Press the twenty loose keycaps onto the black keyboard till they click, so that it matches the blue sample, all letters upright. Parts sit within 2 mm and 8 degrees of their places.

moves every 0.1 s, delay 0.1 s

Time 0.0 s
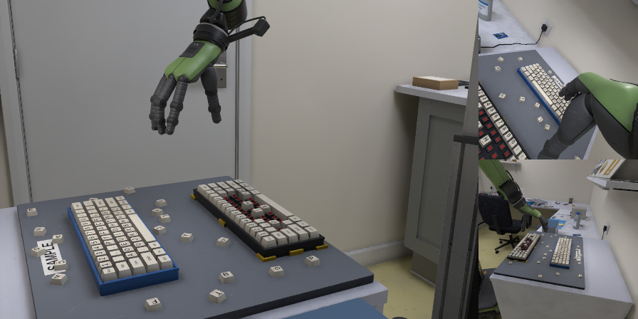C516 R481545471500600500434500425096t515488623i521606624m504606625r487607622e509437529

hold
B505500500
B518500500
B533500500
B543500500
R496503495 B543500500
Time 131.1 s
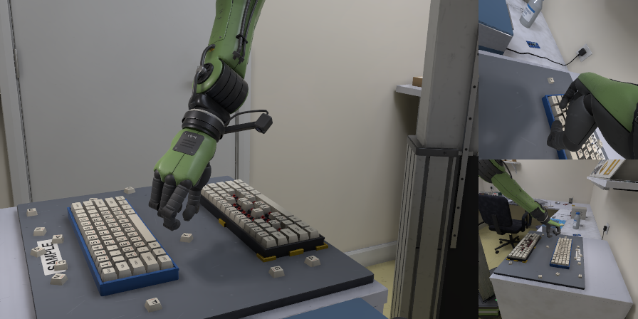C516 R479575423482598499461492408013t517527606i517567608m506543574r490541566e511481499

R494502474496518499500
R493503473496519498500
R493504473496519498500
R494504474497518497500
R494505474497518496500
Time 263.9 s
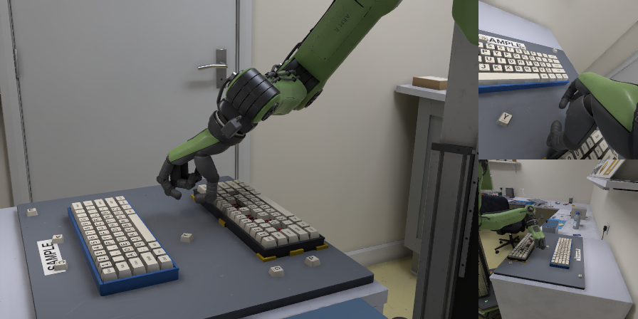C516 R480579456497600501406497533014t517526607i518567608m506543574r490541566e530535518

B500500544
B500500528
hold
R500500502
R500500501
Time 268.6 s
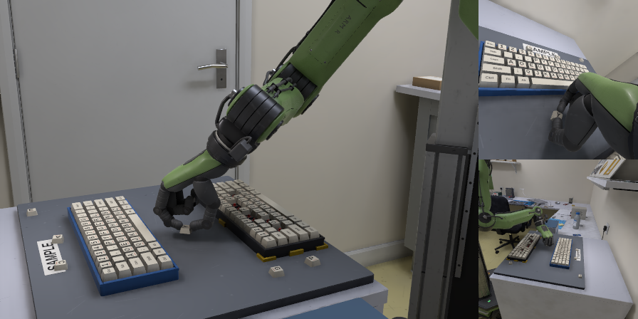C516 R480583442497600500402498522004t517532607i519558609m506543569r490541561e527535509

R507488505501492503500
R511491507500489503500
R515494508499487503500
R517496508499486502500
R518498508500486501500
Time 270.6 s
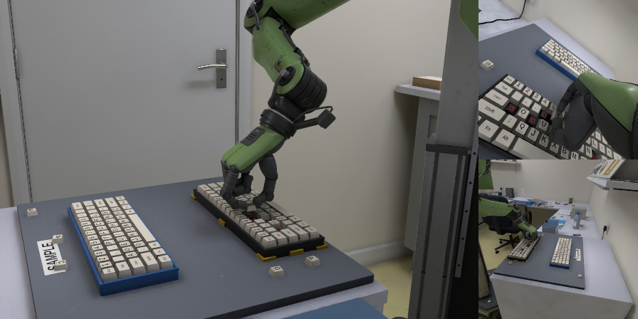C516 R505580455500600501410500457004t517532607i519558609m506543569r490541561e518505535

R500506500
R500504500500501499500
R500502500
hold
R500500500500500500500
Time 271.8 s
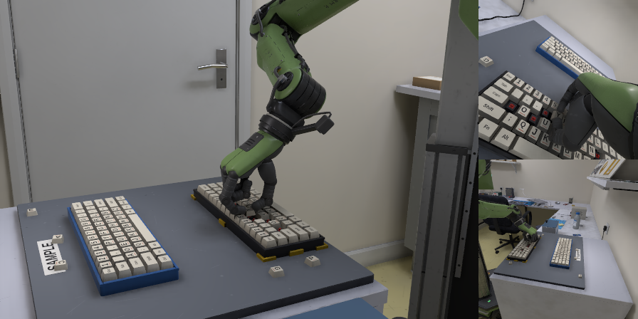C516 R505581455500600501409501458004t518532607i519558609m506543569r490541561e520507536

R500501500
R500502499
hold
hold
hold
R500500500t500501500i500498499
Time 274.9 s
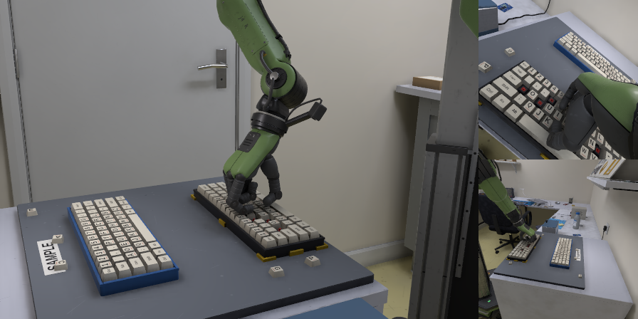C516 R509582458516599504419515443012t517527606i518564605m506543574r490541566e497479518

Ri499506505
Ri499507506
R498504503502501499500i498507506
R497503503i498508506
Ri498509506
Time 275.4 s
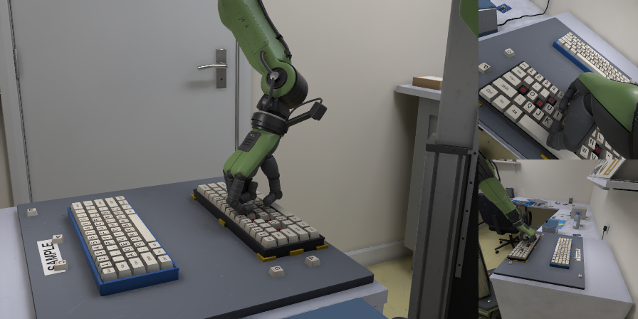C516 R509582458516599504419515444012t517527606i518564606m506543574r490541566e496478517

R499504503i498510506
R501504502500498498500i498511507
R501504501
R501504501i498511507
R501502501502501499500i498511507
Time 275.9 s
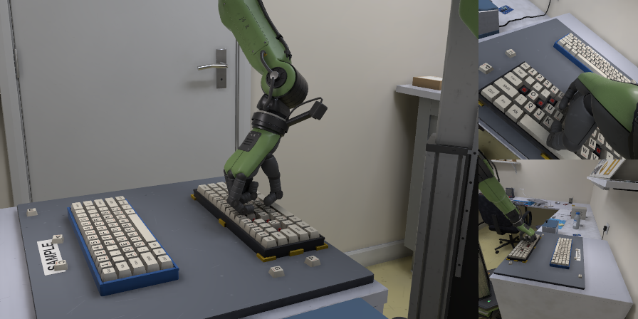C516 R510581458516599503419515443013t517526606i518565607m506543574r490541566e497479518

R501497501503504501500i498512507
R498492499503507502500
R493489496502507504500
R492490496501505504500i500502500
Ri501493495
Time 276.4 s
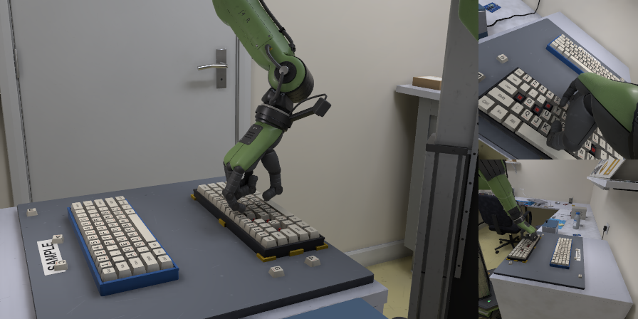C516 R508577457511599504413512451018t517526606i516575613m506543574r490541566e492474509

R500498501500501501500i502491495
Ri501494496
hold
R496500499500501501500
R489500500498505503500
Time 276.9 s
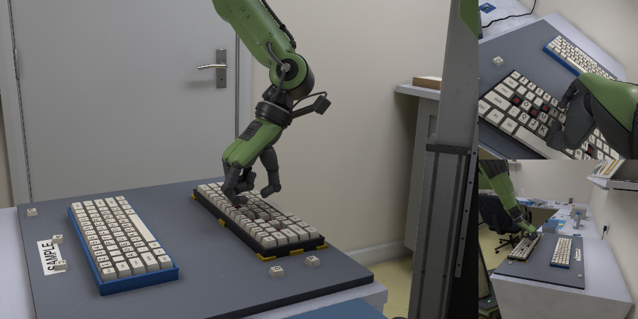C516 R507577457510599503412510453014t517526606i517568608m506543574r490541566e492473508

R481499501497509505500
R474498502496511507500
R469497501495513508500e512516524
R467497501495515509500e515520525
R466496501495515509500e516524524
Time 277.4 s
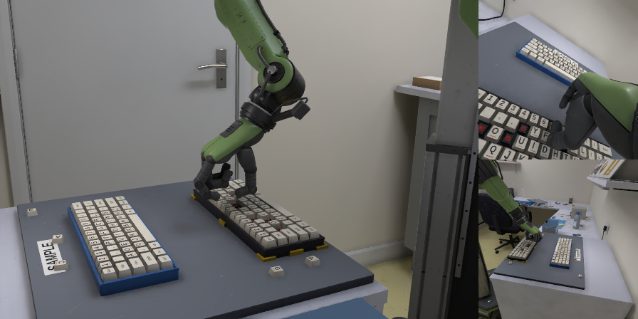C516 R492576457498600495404497472014t517526606i517568608m506543574r490541566e497480519

R466496501495515509500
R465495501495516508500
R464495501495516508500
R463494501495516508500
R463494501495516507500
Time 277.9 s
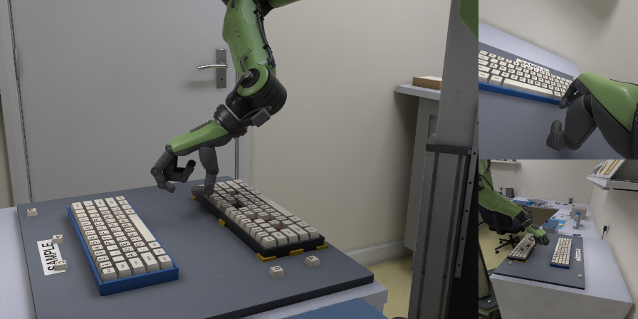C516 R473574458481598489402481502014t517526606i517568608m506543574r490541566e506494527

R463494501495517507500
R464495502495517506500
R464495504495517506500
R463496505496517505500
R463498505496517504500
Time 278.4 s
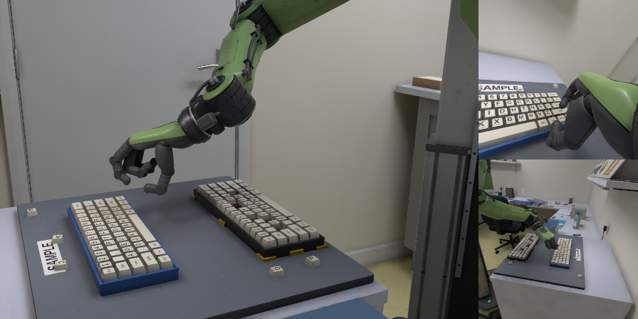C516 R453573459468594489410473534014t517526606i517568608m506543574r490541566e510508523

R464499505496517503500
R465500506496517502500
R465501507495518501500
R466502508495518501500
R467502508495517500500
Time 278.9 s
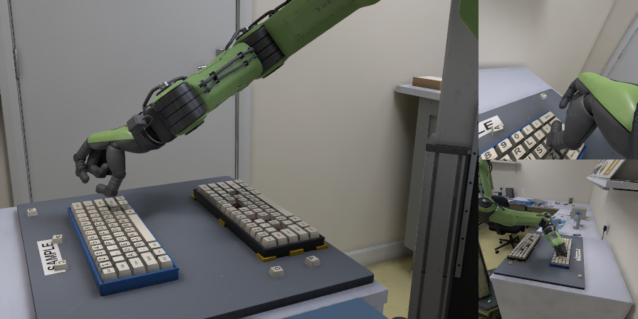C516 R434574462463592493427475563014t517526606i517568608m506543574r490541566e511520511

R468502509495517499500
R469501509495517498500
R470500509495517498500
R473500509494516498500
R478499509494514498500
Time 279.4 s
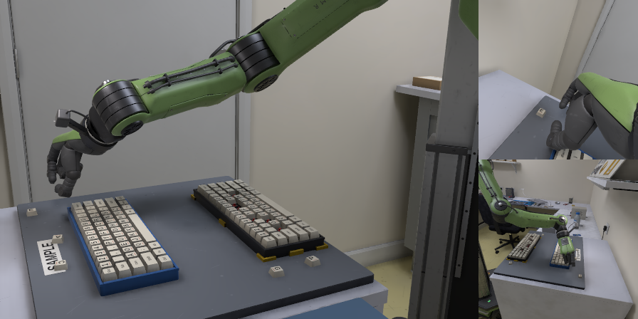C516 R418575466465593495449486585014t517526606i517568608m506543574r490541566e506522492

R484498508495511498500
R491498506497507499500
hold
R499499501500501500500
R500499501
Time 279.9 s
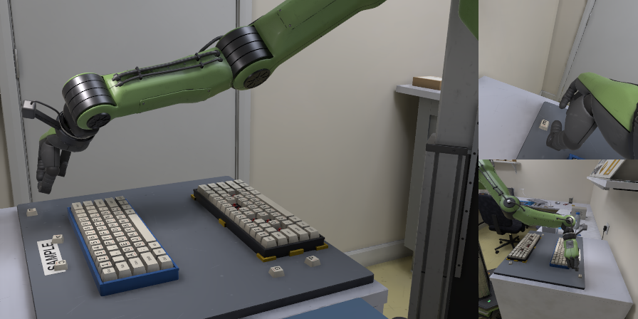C516 R413575468466594494459492591014t517526606i517568608m506543574r490541566e503519485

hold
R500501500
R500506500e500507501
R501512500e500514501
R500514500e500514500
R499508500e500508500
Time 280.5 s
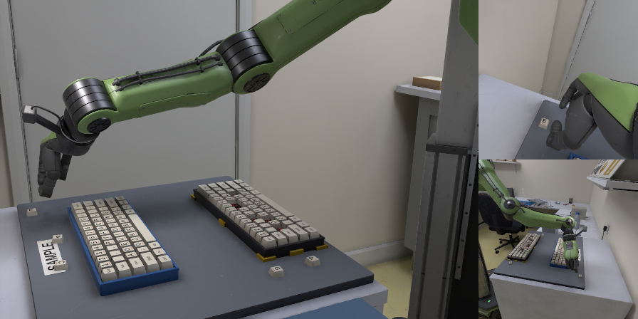C516 R413579468466594494459491591014t517526606i517568608m506543574r490541566e503524485

hold
hold
hold
hold
hold
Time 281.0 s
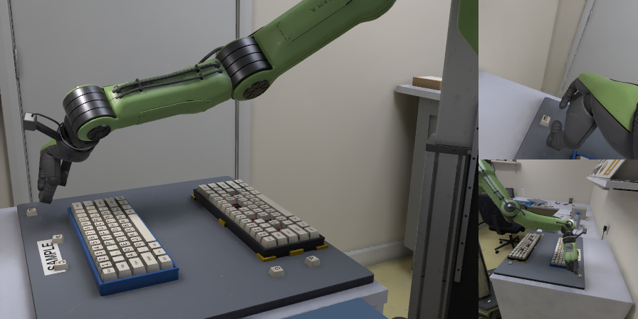C516 R413580468466594494459491591014t517526606i517568608m506543574r490541566e503524485

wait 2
R496504499498500499500
R491508498496499498500
R488511497495499499500
R489512498495498499500
R493512499496498500500
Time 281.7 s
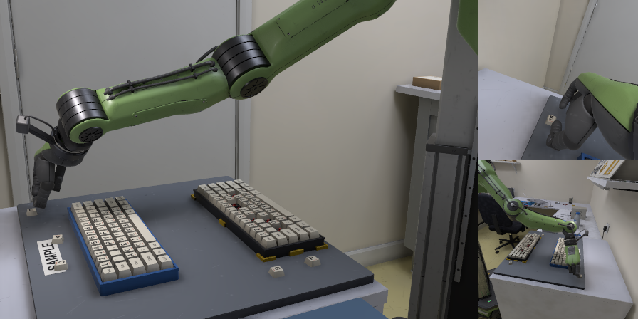C516 R409584467468594488458497591014t517526606i517568608m506543574r490541566e501522479

R498511499497498500500
R500507499
R500502500
hold
hold
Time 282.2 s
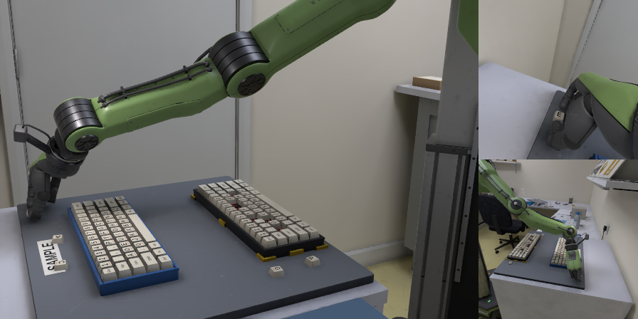C516 R408588467469594484456501590014t517526606i517568608m506543574r490541566e501521477

hold
R500499501t500501500i500496500
Rt500502500i501495500
R500500501t500503500i501495500
Rt500503500i500495500
Rt500503500i500495500
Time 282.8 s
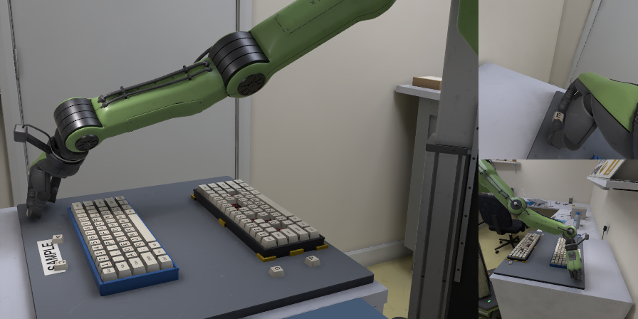C516 R408588467469594484456501590008t517529606i518562608m506543574r490541566e501521477

Rt500503500i500495500
Rt500503500i501495500
Rt500501500i500499500
R500500500t500501499i500498499m500500499r500500499
R500499500500501500500i500498498m500500498r500500497
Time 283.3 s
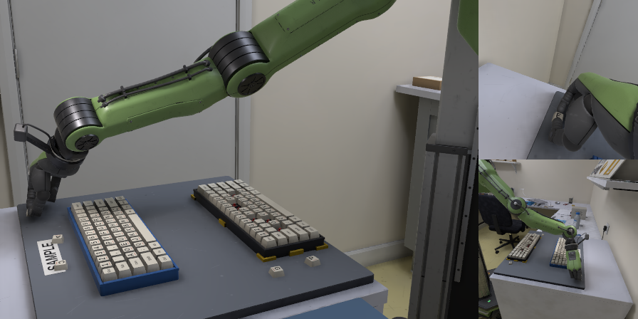C516 R408587467469594484456501590004t517532607i518558608m506543573r490541566e501521477

R500497500t501503498i501496498m500500497
R500495500500501500500m500500497r500500497
R500494500500501499500t500502499r500500497
R500493500500502499500m500501498
R501493500501502499500
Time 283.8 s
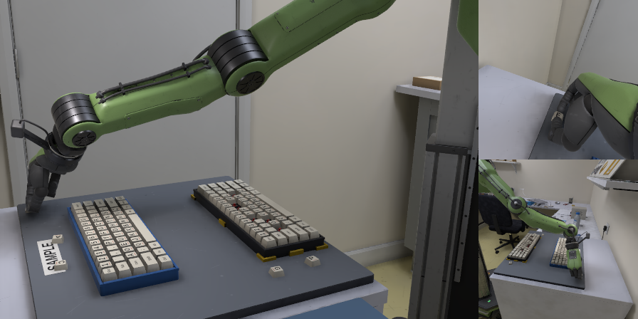C516 R408585468469594486459501591004t518532607i519558608m506544569r490541561e501520476

hold
hold
hold
R500496499500501500500
R500492499500502499500
R500488497501501499500
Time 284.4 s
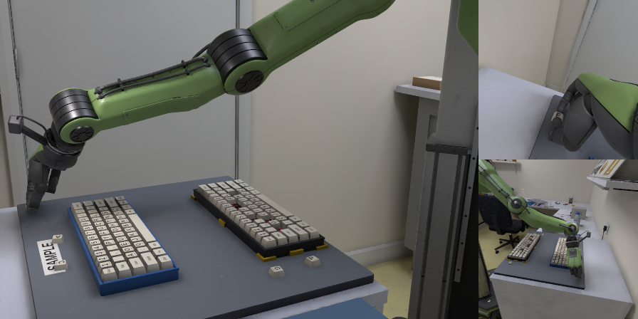C516 R408583467470594487460500592004t518532607i519558608m506544569r490541561e500520476

R501488495502499500500
R503492493503495502500
R504496490503493503500
R505498489502492503500
R506499488502491503500
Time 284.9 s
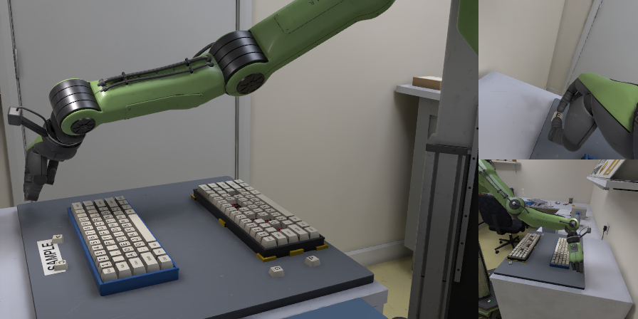C516 R409579464468594488454496589004t518532607i519558608m506544569r490541561e502523481

R507499488502490503500
R508499488502490503500
R509499489502491503500
R510499489501490503500
R511499488501490503500
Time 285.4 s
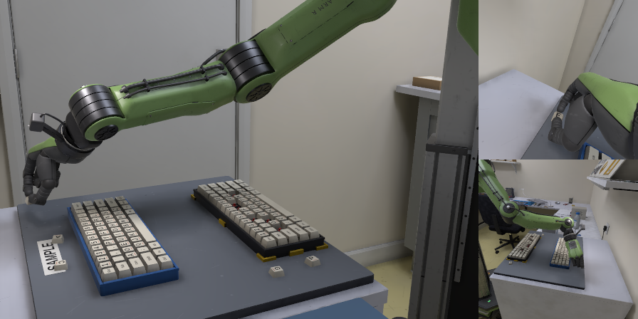C516 R413578458465593486440489579004t518532607i519558608m506544569r490541561e505527489

R513499488501490503500
R514500489501490502500
R516500489502489502500
R517500488501489502500
R519500488501489502500
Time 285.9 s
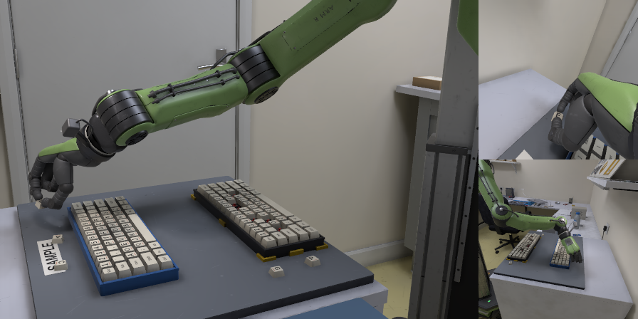C516 R421578452463591482426483565004t518532607i519558608m506544569r490541561e508528498

R520499489501488502500
R521499489501488502500
R523500489501488501500
R525501488501487500500
R527501488501487500500
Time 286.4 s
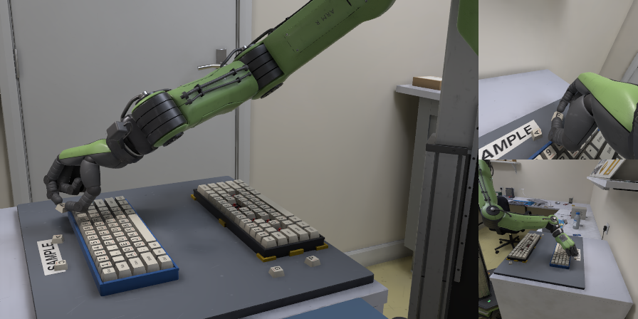C516 R434577445466591475413479545004t518532607i519558608m506544569r490541561e511526509

R529500489501487500500
R531500490501486499500
R533501490501485499500
R536502489501485498500
R539503490501485498500
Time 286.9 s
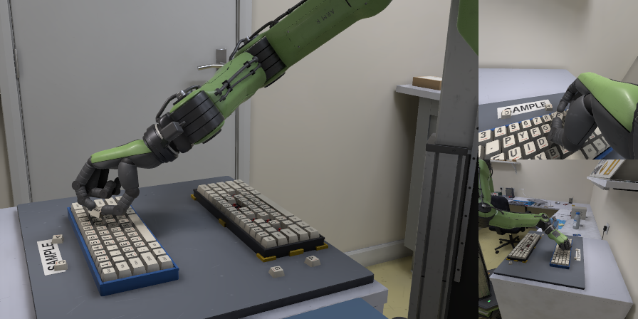C516 R449577440472591470405479523004t518532607i519558608m506544569r490541561e512522518

R541502491502484497500
R544502492502483497500
R546503492501482496500
R548503494501482495500
R550503496502482495500
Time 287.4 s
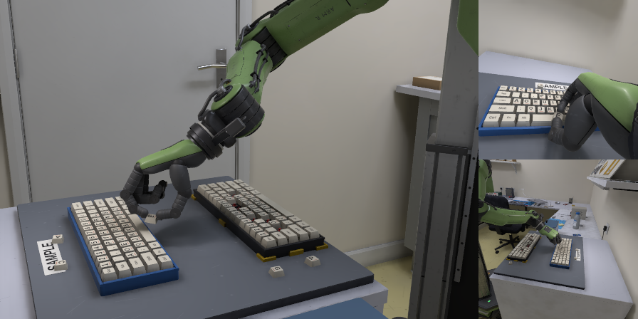C516 R472577436487593466402484492004t518532607i519558608m506544569r490541561e513515526

R551503498502482495500
R552503500502482494500
R551503503501482494500
R550503505501483494500
R547502507501484494500
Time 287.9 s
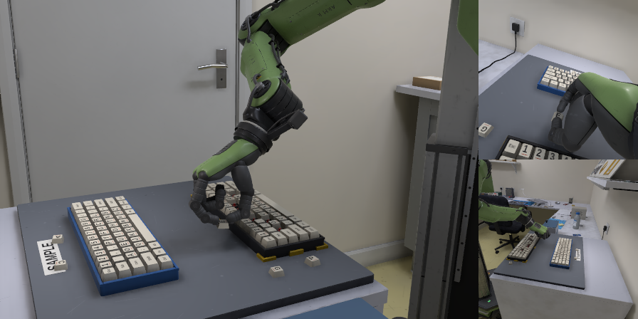C516 R500579435507595468409493460004t518532607i519558608m506544569r490541561e515510531

R540501507501487495500
R531501507501490496500
R517500504500494497500
hold
R500500501
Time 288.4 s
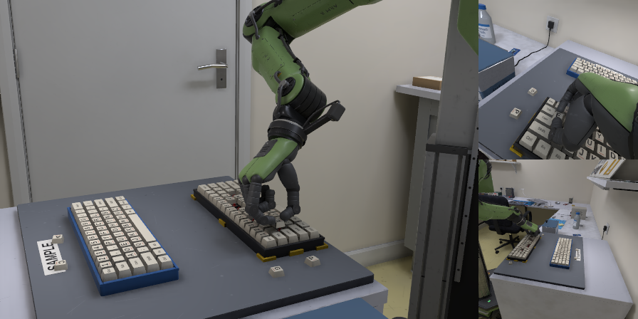C516 R517579438519594472417500444004t518532607i519558608m506544569r490541561e515507534

hold
B500500499
B500500490
B500500474
B500500462
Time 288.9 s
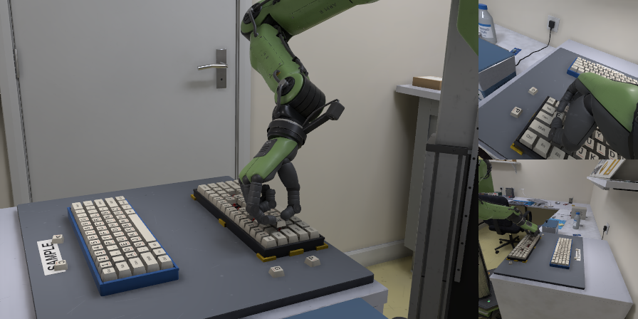C516 R515579441519594472415501447004t518532607i519558608m506544569r490541561e517507537

B500500463
B500500477
hold
hold
hold
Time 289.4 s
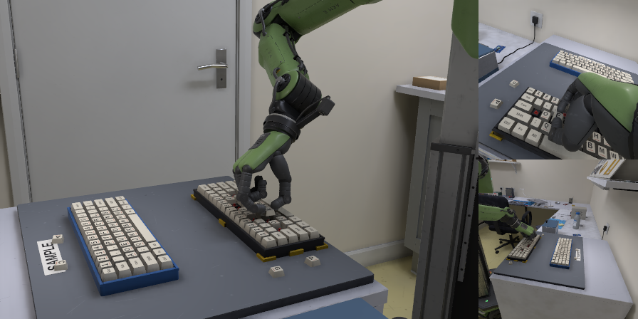C516 R513579449516594470412500453004t518532607i519558608m506544569r490541561e522507545

hold
hold
R501502500500499501500
R501505499500498502500
R500505499499500501500
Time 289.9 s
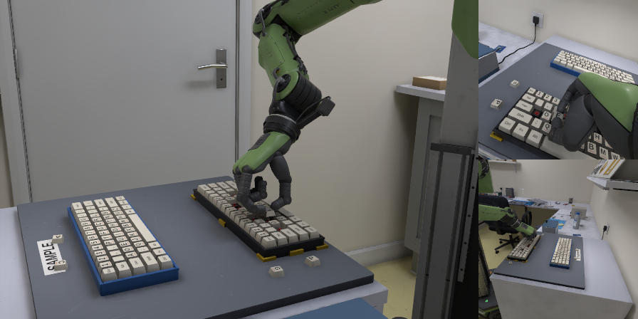C516 R513580449516594470412500452004t518532607i519558608m506544569r490541561e524509545

R500504500
R500503500
hold
hold
hold
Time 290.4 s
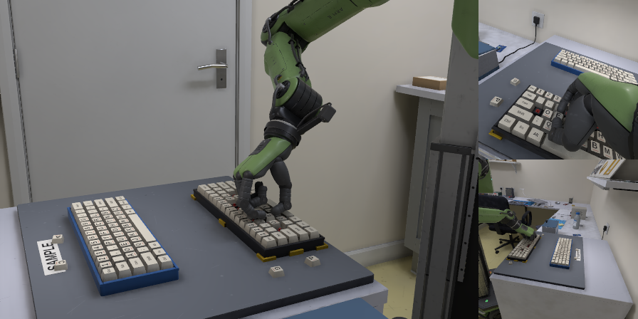C516 R513581449515594469412499452004t518532607i519558608m506544569r490541561e526512546

R500500500
R500501500
hold
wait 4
R500501500
hold
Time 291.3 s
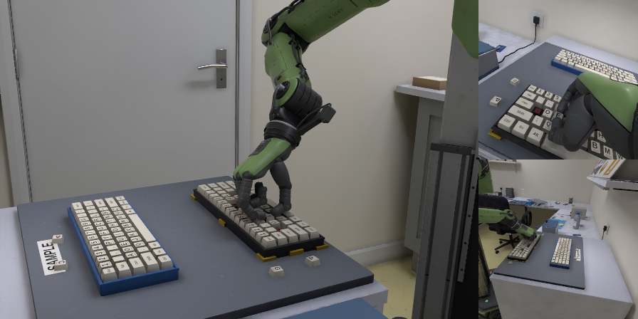C516 R513582449515594469412499452004t518532607i519558608m506544569r490541561e527512546

hold
Rt499502498i500497499
Rt500501500i500499500
Rt500499500i500501500
Rt500497500i500502500
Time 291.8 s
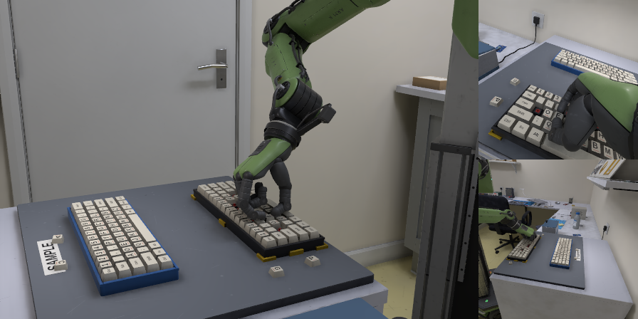C516 R513582449515594469412499452004t518532607i519558608m506544569r490541561e527512546

Rt500496500i500504500
Rt500495500i500505500
Rt499493501i499509500m500500503r500500502
Rt498494500i498509500m500500504r500500504
Ri499505500m500500504
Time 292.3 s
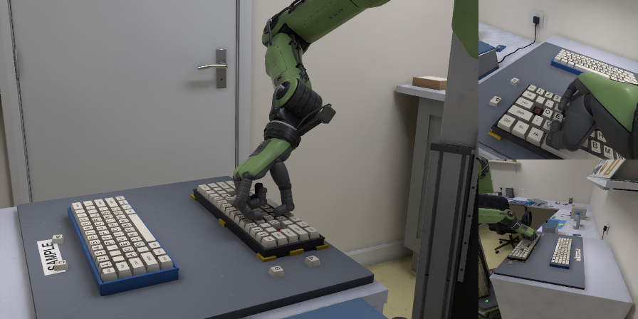C516 R513582449515594469412499452016t518525607i518567608m506544571r490541563e527512546

Rt498498499i500501500r500500503
Ri500499500m500500502
Rt497499500
hold
Rt497500500i500499501
Rt497500500i500499501
hold
Ri500499500
Rt497501499
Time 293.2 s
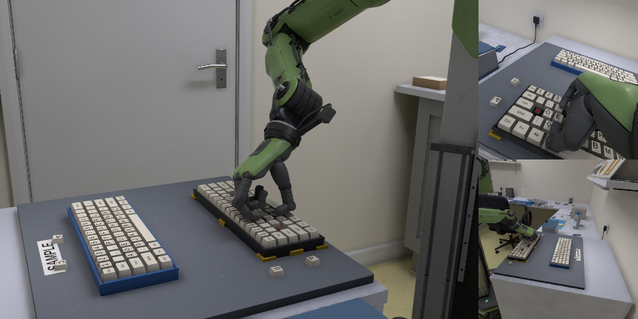C516 R513582449515594469412499453016t518524606i517567608m506544574r490541566e527512546

hold
Ri500499500
Rt497501499
hold
Rt496501500
R499500502500499499500
R502496504501496496500t496502500
R505494506502492493500
R510494506503494489500t501501500
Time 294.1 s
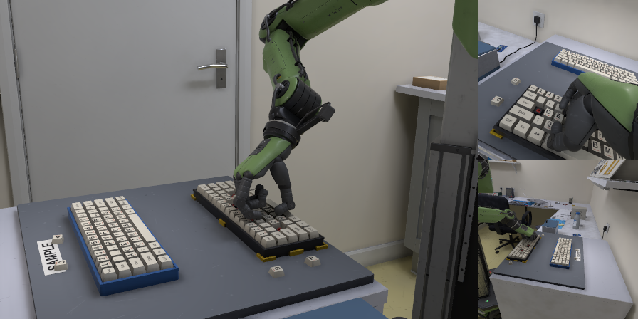C516 R514581450520594470414502449014t514526606i517567608m506544574r490541566e517502543

R513497506503498487500t503501500
R510500503502499491500
R504501502501498497500
R500503501500497499500t501500500
R499504501499496499500
